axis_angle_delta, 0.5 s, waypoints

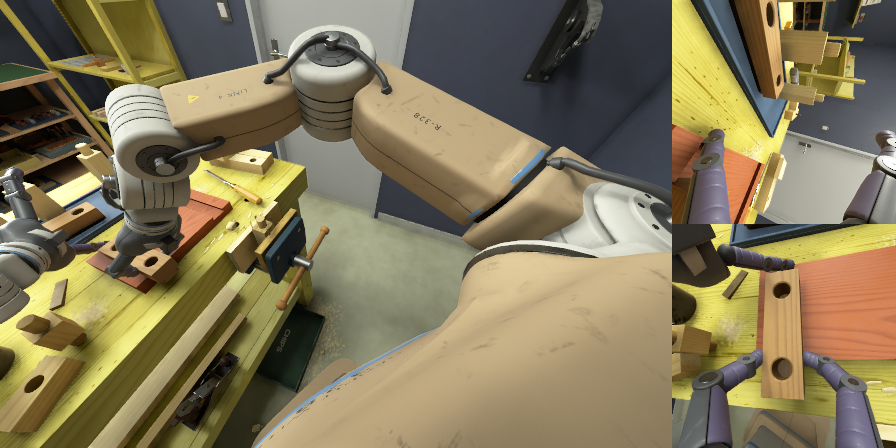R 496 74 952, 38 40 -83, 41 -88 -23, 39, tips 0 -28 145, 0 27 146. L 659 151 995, 92 -25 -31, 34 9 94, 126, tips 0 102 126, 0 -79 146. Base. Head -40 48. Camera 87 -49 1322, 51 -43 -74, -64 -77 0

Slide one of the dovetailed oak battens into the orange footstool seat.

right position: 0.3 -0.1 -0.1; rotation: 0.56 -0.63 -0.54 1.0; gripper: 2.4; thumb: 0.0 2.7 -0.9; index: 0.0 -3.9 -1.8
left position: 2.7 0.6 1.3; rotation: 0.30 0.02 -0.95 1.6; thumb: 0.0 0.0 0.0; index: 0.0 -3.4 -3.3
base: 0.0 0.0 0.0
